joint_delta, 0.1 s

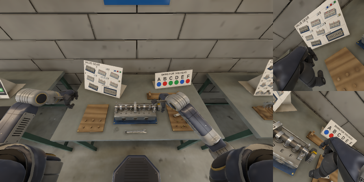R joints 60 39 -84 116 19 -84 37, 461 -171 193, 0 0 -100, 100 3 0, 55, tips 14 -1 124, 15 94 126, 6 44 74, -10 41 65, -21 39 59. L joints 93 63 -82 106 60 -68 9, 447 403 242, 0 0 -100, -100 -1 0, 20, tips 17 -22 106, 17 -72 108, 6 -43 74, -10 -40 66, -22 -39 60. Torso joints 684. Base. Head 0 49. Camera 111 1 742, 66 0 -75, 0 -100 0

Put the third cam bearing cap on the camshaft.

R639499459499547558412501t500500500i500500500m500500500r500500500l500500499 L499501501500501499501501t500500500i500499500m500500500r500500500l500500500 B500500500
